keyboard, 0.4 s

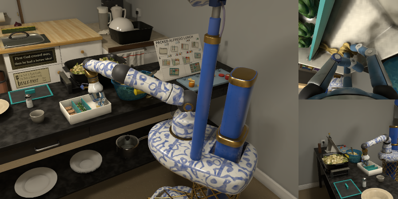R -277 832 1378, 18 98 -11, 77 -7 63, 23, tips 0 29 103, 14 7 147, -15 4 148. Base. Camera 1690, 1 50 87, 100 -2 0

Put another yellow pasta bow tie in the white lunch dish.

> d5 f3 s1 x3
